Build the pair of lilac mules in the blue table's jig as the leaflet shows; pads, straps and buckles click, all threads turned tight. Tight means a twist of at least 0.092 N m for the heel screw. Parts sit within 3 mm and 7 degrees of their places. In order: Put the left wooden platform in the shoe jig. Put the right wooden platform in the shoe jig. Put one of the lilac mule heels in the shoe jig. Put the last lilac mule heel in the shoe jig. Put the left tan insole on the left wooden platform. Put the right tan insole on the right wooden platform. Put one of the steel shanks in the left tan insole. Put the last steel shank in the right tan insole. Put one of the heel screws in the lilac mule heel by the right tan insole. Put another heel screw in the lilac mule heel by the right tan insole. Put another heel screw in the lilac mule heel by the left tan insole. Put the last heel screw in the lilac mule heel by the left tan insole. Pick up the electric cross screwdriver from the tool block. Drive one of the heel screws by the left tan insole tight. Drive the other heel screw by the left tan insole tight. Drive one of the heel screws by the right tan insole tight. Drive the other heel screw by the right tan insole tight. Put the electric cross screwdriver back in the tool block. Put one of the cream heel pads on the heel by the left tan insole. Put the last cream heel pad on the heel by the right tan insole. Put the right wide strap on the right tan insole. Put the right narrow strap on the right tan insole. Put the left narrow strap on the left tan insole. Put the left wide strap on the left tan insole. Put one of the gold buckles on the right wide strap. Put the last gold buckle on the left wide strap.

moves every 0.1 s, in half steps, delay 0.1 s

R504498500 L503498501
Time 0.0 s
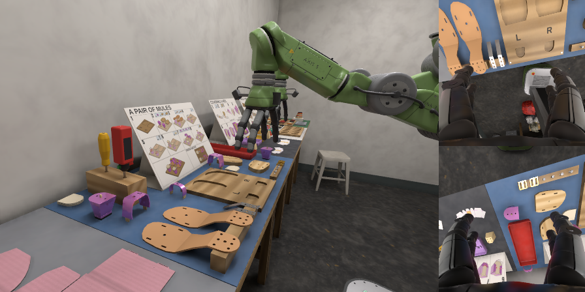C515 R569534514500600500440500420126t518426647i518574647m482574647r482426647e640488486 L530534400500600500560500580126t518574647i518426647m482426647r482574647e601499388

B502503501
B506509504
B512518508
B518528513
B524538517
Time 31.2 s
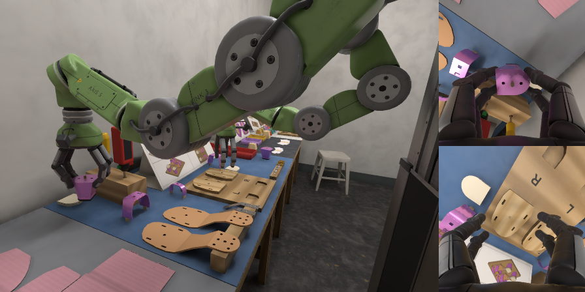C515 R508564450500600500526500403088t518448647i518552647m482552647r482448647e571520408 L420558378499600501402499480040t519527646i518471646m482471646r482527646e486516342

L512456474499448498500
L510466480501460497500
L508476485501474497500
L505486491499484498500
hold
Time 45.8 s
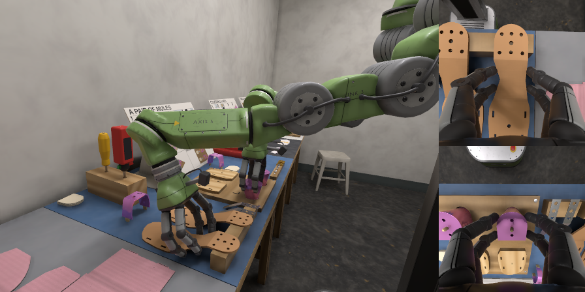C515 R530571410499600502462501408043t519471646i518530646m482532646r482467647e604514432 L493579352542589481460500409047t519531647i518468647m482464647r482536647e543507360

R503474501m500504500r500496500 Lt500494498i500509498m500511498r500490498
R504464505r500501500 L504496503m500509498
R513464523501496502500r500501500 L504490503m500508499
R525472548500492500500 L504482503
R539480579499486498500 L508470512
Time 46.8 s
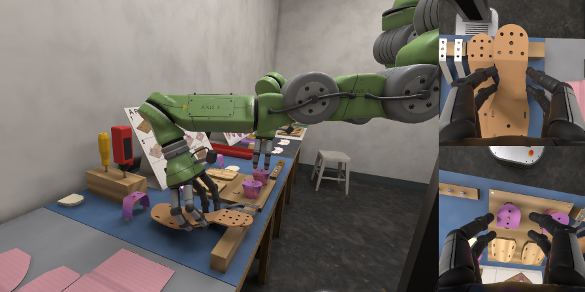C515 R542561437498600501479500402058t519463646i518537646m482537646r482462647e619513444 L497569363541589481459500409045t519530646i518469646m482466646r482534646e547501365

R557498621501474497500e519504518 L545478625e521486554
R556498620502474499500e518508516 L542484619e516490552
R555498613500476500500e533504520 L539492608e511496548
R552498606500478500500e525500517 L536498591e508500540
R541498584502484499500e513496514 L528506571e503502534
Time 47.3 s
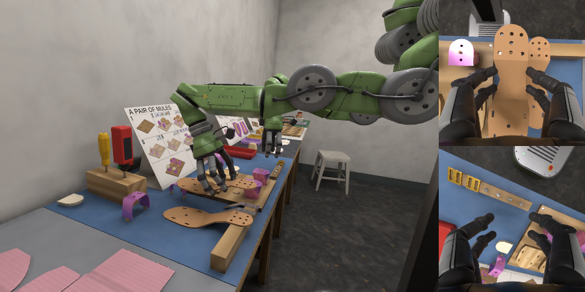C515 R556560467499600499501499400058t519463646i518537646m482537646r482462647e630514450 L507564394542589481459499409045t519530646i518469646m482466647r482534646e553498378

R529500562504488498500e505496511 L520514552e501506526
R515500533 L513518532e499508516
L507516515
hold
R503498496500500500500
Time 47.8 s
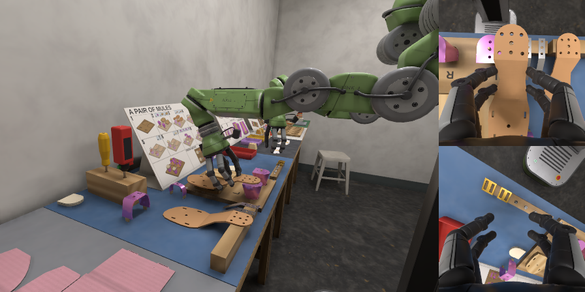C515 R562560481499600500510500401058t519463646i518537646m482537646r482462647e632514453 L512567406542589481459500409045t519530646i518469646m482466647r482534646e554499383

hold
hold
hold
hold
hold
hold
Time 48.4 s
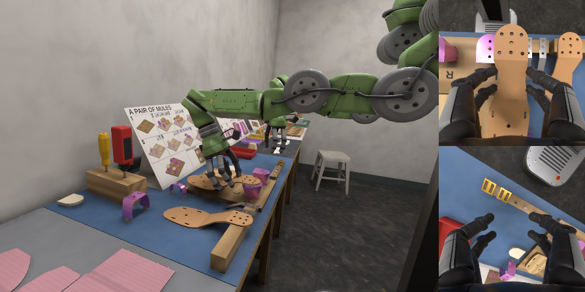C515 R562560481499600500510500401058t519463646i518537646m482537646r482462647e632514453 L512568406542589481460500409045t519530646i518469646m482466647r482534646e554499383

hold
L501500497
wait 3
R501498497 L508498512501500502500
L516500526
L521502536501500502500
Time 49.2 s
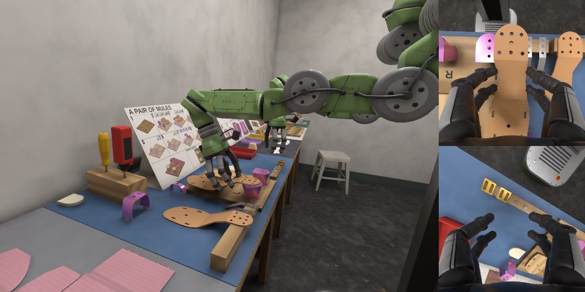C515 R562560481499600500510500401058t519463646i518537646m482537646r482462647e632514452 L512568407542589482460500409045t519530646i518469646m482466647r482534646e554500383

L520504537
L515504528
L511506519
L506506508
R502500499 L504506503
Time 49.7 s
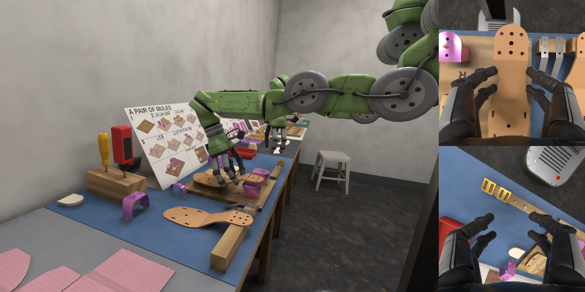C515 R562560481499600500510500401058t519463646i518537646m482537646r482462647e632514452 L516569415541589482460500409045t519530646i518469646m482466647r482534646e556500387

L502508499
L502510499
L502508499
L502508499
hold
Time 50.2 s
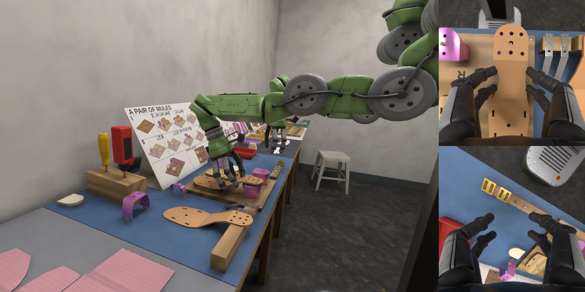C515 R562560481499600500510500401058t519463646i518537646m482537646r482462647e632514453 L516572415541589482460500409045t519530646i518469646m482466647r482534646e555502387

hold
hold
hold
Rt500494502i500506502m500506502r500495502
Rt500483503i500518503m500517503r500483503
Rt500473502i500529502m500529501r500472501
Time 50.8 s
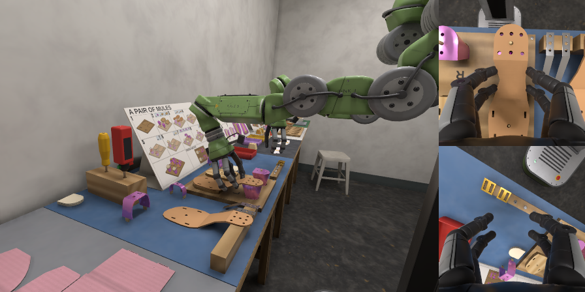C515 R562560481499600500510500401065t519459647i518540647m482541648r482459648e632514453 L516573415541589482460500409045t519530646i518469646m482466647r482534646e555502387

Rt500474499i500530498m500530498r500471498
Rt500479497r500480497
hold
Ri500504499r500496499
Rt500499500
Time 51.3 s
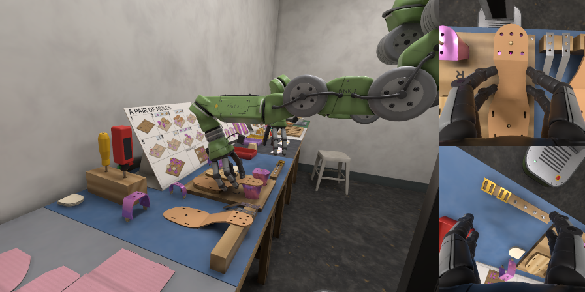C515 R562560481499600500510500401126t519426647i518573647m482573647r482427647e632514453 L516573415541589482460500409045t519530646i518469646m482466647r482534646e555502387

Rt500506500i500497500m500497500r500502500 Lt500497500i500507499m500507499r500494500
Rt500514500i500490500m500492500r500509500 Lt500499500i500502500m500502500r500498500
Ri500488500m500488500r500512500 L502496499t500501500i500499500m500499500r500501500
R502500499t500509500i500488500m500489500r500511500 Li500498500m500498500
Rt500506500i500488500m500489500r500510500 L502498499t500502500i500498500m500498500r500502500
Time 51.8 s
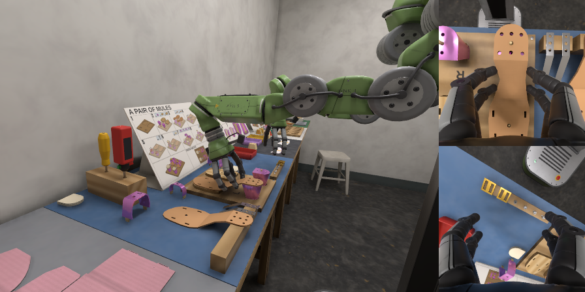C515 R562560481499600500510500401109t519438647i518563647m482563647r482437647e632514453 L516572415541589482460500409048t519531646i518467646m482465647r482535647e555502387

Rt500505500i500488500m500489500r500511500 Lt500502500i500498500m500498500r500502500
Rt500505500i500488500m500489500r500511500 Lt500506500i500495500m500495500r500505500
Rt500505500i500488498m500489500r500511500 L502492499t500506500m500497500r500503500
Rt500507500i500488493m500489495r500511496 L504484498i500496500
Rt500508500i500487487m500489491r500511492 L504472498
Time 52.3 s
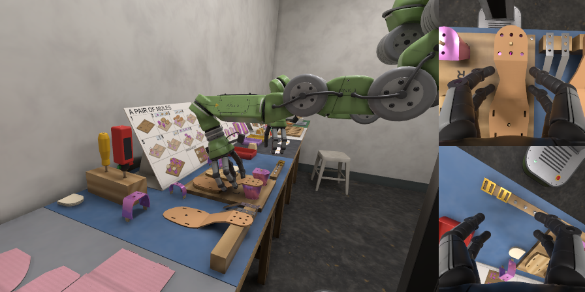C515 R562560481499600500510500401082t519447647i518545646m482547647r482453647e632514453 L516572415541589482460500409059t519537646i518463646m482461647r482539647e555502387

Rt500509498i500488486m500488485r500512486 L501466493
Rt500509495i500490491m500489488r500511487 L494474474
Rt500509492i500490496m500489493r500510492 L487486449
Rt500509489i500491499m500490498r500510497 L477494422
Rt500511488i500489499m500490499r500510499 L470494403e491506458
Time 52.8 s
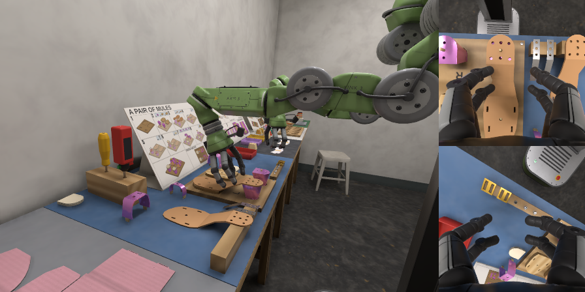C515 R562560481499600500510500401049t519462640i518526631m482528631r482471631e632514453 L514566408541589482460500408061t519538646i518461646m482461647r482539647e556498384

Rt500509492i500495499m500494499 L467496392e489510452
Rt500507496i500495500m500494500r500506500 L468498389e487512453
Rt500506499m500495500r500505500e498500501 L470504397e483516459
Rt500505500 L475512413497502499500
Rt500508500m500498500 L483518440
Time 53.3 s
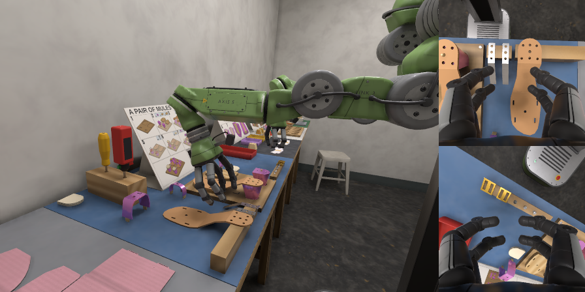C515 R562560481499600500510500401027t519475630i518518631m482518631r482482631e632514453 L505566382542589482460501408061t519538646i518461646m482461647r482539647e554501373

L491520467
Rt500505500 L498514486
Rt500500499i500497499m500497499r500503499
Rt500501498i500494497m500495497r500506497
Rt500501500i500501500m500501500r500499500 L503498501
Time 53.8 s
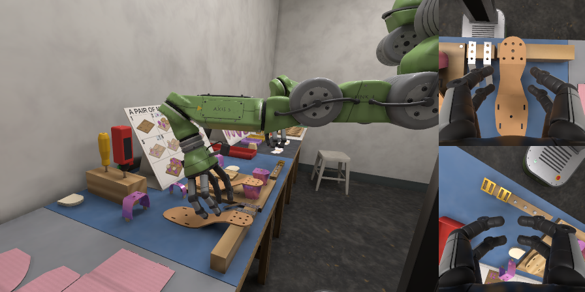C515 R562560481499600500510500401019t519481630i518516630m482516630r482484630e632514453 L503570375542589481459500409061t519538646i518461646m482461647r482539647e552504369

Ri500502501r500498501
hold
hold
hold
L503512501e494498501
L503526501
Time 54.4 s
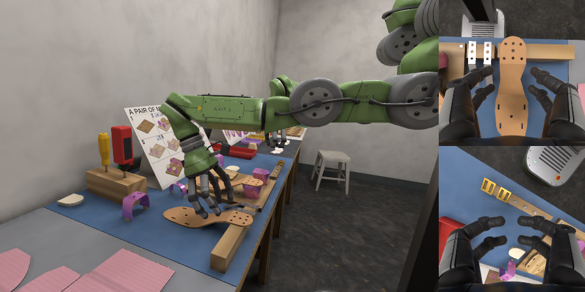C515 R562560481499600500510500401018t519483630i518516631m482517631r482484631e632514453 L503570375542589481459500409061t519538646i518461646m482461647r482539647e552504369

L501534502
L500532500
L502524499
L502514499
hold
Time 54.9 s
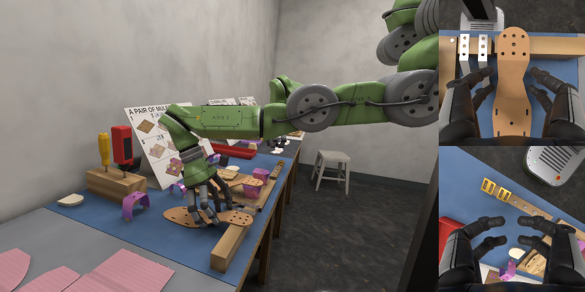C515 R562560481499600500510500401018t519483630i518516631m482517631r482484631e632514453 L503577375542589481459500409061t519538646i518461646m482461647r482539647e551508370

L503500501
hold
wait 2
L504500498502498499500t500495500i500505500m500505500r500495500
hold
L502500499i500505500m500505500r500495500
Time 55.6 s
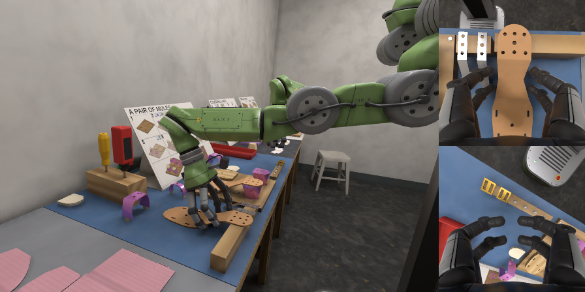C515 R562560481499600500510500401018t519483630i518516631m482517631r482484631e632514453 L503579375542589482459500409060t519537646i518462646m482461647r482538647e551508369

Lt500495500i500505500m500505500r500495500
Li500505500m500501500r500499500
Lt500496500i500505500
Lt499500500i500501500m500502500r500498500
Lt500496499i500505499m500508499r500492499
Lt500494499i500508498m500511498r500489498
Lm500510498r500490498
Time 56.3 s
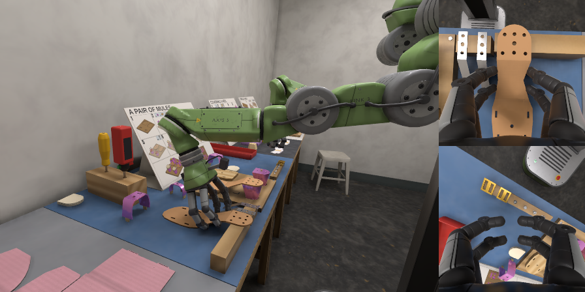C515 R562560481499600500510500401018t519483630i518516631m482517631r482484631e632514453 L503579375542589482460501408046t519531646i518469646m482465647r482533647e551508369

L503492501
L503482501
L504470505
L508458512
L515448537
L526446565
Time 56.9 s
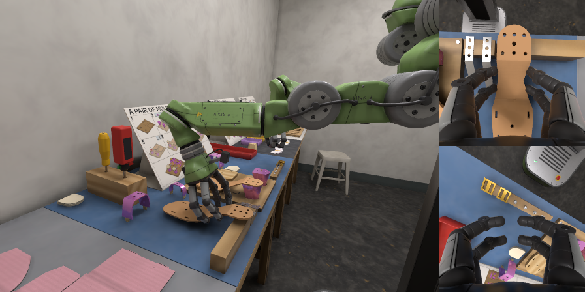C515 R562560481500600500510500401018t519483630i518516631m482517631r482484631e632514453 L504573376542589482460501408046t519531646i518469646m482466647r482533647e552505370

L534456592e512470541
L540470609e511484548
L543486617499500498500e509492553
L543494617e506490555
L541500611e503494554
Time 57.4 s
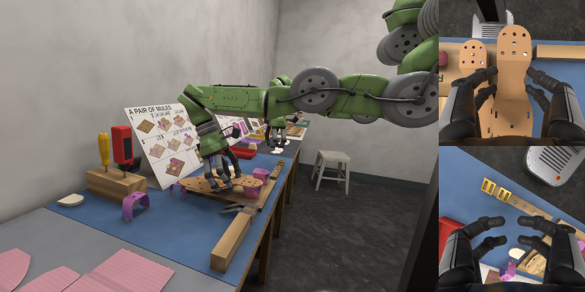C515 R562560481500600500510500401018t519483630i518516631m482517631r482484631e632514453 L512564400542589481460500409046t519531646i518469646m482466647r482533647e555498380

L538500601
L535502590
L529502577
L523506560
L517508547
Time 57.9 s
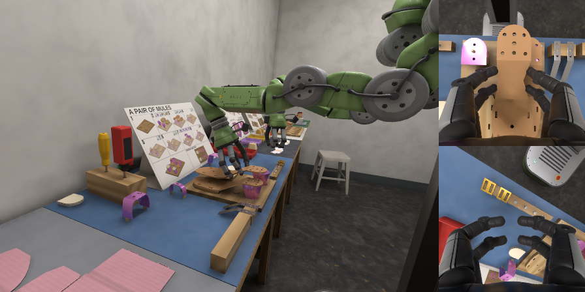C515 R562560481499600500510500401018t519483630i518516631m482517631r482484631e632514453 L521565425542589481460500409046t519531646i518469646m482466647r482533647e556496393

L512508530
L508508516
hold
hold
hold
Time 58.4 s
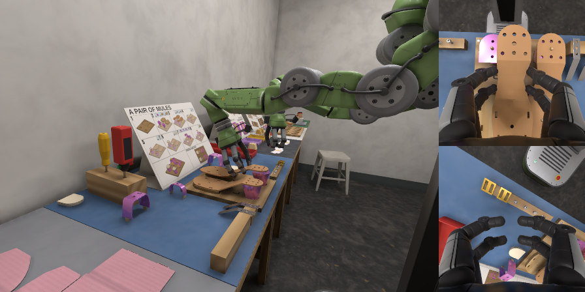C515 R562560481499600500510500401018t519483630i518516631m482517631r482484631e632514453 L523567433542589481460500409046t519531646i518469646m482466647r482533647e556497397

hold
L502498499
hold
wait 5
L510502513501502502500
L517504527
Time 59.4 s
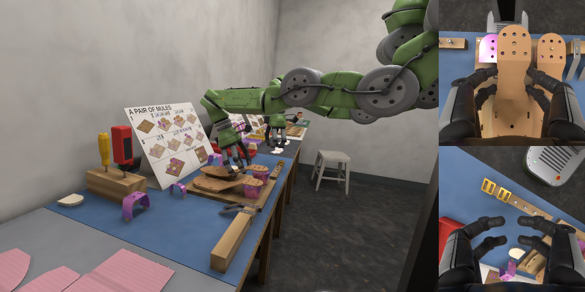C515 R562560481499600500510500401018t519483630i518516631m482517631r482484631e632514453 L523567433542589482460500408046t519531646i518469646m482466647r482533647e556497397

L521504536
L521504535
L515506528
L510506517501500502500
L506506508
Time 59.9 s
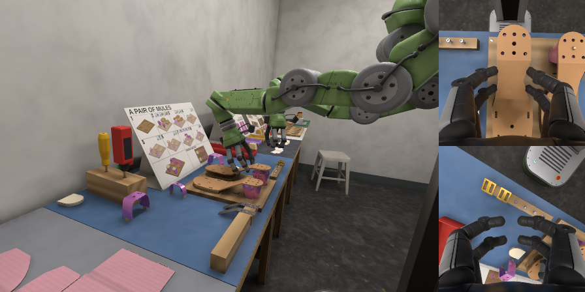C515 R562560481499600500510500401018t519483630i518516631m482517631r482484631e632514453 L528569441542589481459500409046t519531646i518469646m482466647r482533647e557497401

L504506500
L501506497
L501508497
L501510497
L502508499
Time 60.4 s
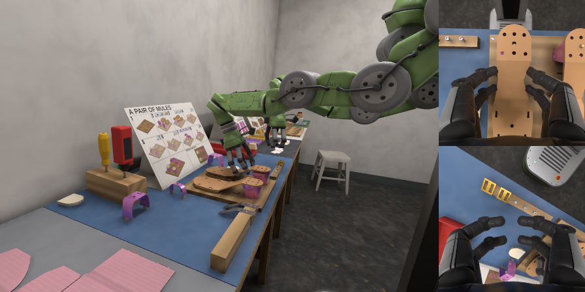C515 R562560481499600500510500401018t519483630i518516631m482517631r482484631e632514453 L528571442541589481459500409046t519531646i518469646m482466647r482533647e558499402

L501506497
hold
L503498496
hold
hold
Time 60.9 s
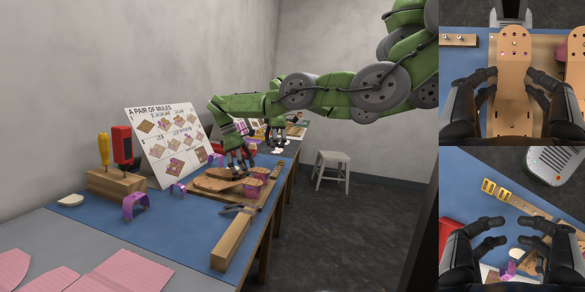C515 R562560481499600500510500401018t519483630i518516631m482517631r482484631e632514453 L528573442541589482459500409046t519531646i518469646m482466647r482533647e557499402

L502498499t500496499i499505499m499507499r499493499
Lt500499500i500502500m500502500r500498500
Lt500501500i500499500m500499500r500501500e498506501
Lt500501500i500499500m500499500r500501500
Lt500502500i500498500m500498500r500502500
Lt500502500i500498500m500498500r500502500
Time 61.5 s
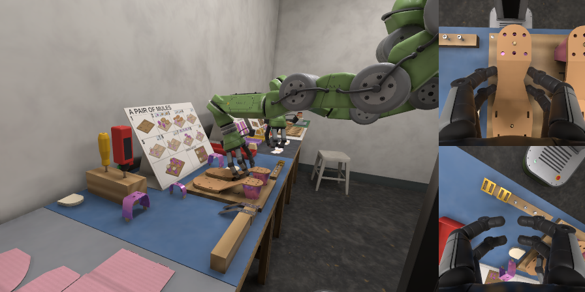C515 R562560481499600500510500401018t519483630i518516631m482517631r482484631e632514453 L528573442541589481459500409049t519532647i518468646m482464647r482535647e558500402

L501492497t500505500i500495500m500496500r500504500
L501484497m500497500r500503500e498496501
L501472497i500496500m500499500e500490500
Re498500501 L502466495501500502500m500501500e505482496
L497466484508500516500
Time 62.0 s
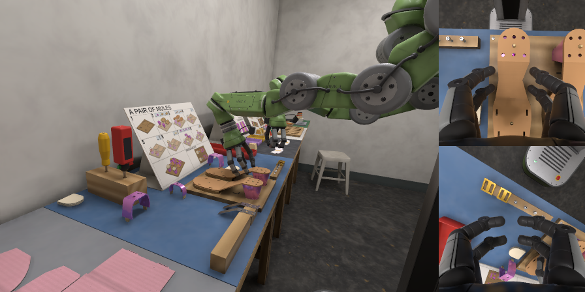C515 R562560481500600500510500401018t519483630i518516631m482517631r482484631e632514453 L528570442541589482459500409058t519537647i518463646m482461647r482538647e558499402

L495476469514500531500
L493478461519500540500
L490476456519500546500
L487476453520500548500
L491484467513500533500
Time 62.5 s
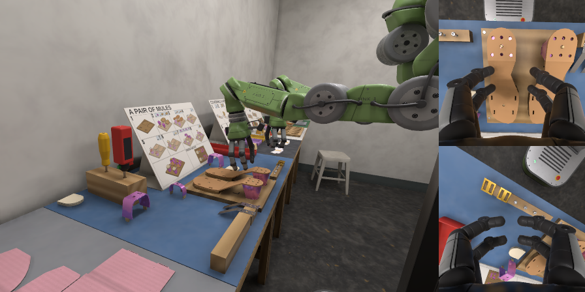C515 R562560481499600500510500401018t519483630i518516631m482517631r482484631e632514453 L525563436515599494459500409059t519538647i518462646m482462647r482538647e573508388

L498492486505500515500
hold
hold
hold
hold
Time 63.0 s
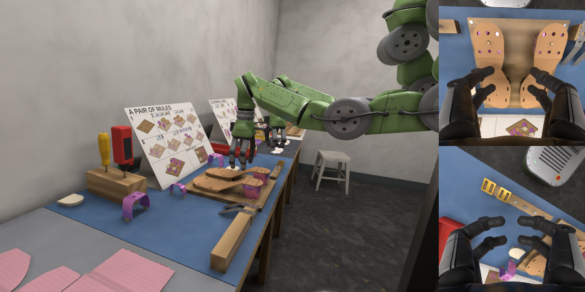C515 R562560481500600500510500401018t519483630i518516631m482517631r482484631e632514453 L523561432500600500459500409059t519538647i518462646m482462647r482538647e580513381

Lt500502501i500498501m500499500r500501500
Lt500510503i500490503m500491502r500509502
Lt500519502i500478502m500478502r500522502
Lt500528500i500470500m500470500r500530500
Lt500525498i500474498m500473498r500527498
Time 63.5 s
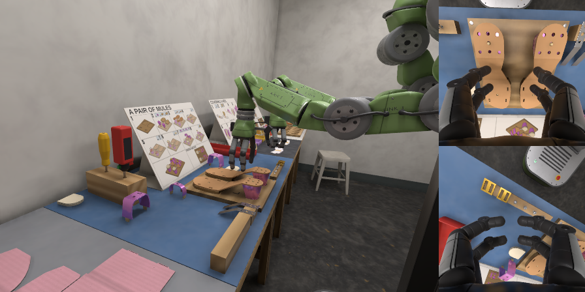C515 R562560481499600500510500401018t519483630i518516631m482517631r482484631e632514453 L523561432500600500459500409080t519548649i518452649m482453649r482547649e580513381

Lt500517497
hold
Li500498499
hold
hold
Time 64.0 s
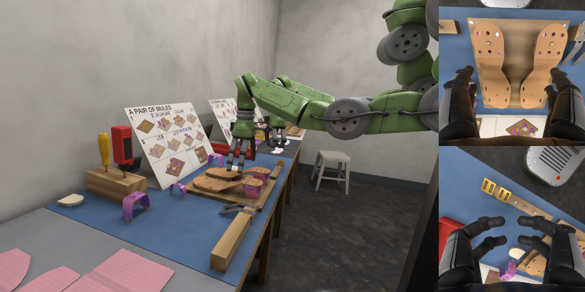C515 R562560481499600500510500401018t519483630i518516631m482517631r482484631e632514453 L523561432500600500459500409126t519574646i518427647m482426647r482574647e580513381

L501480497t500491501i500505500m500506500r500494500
L501456497t500486501i500511500m500512500r500488500
L501428493t500488500i500512500
L500410485t500492499i500511499m500510499r500490499
L493408461t500495499i500511499m500510499r500490499
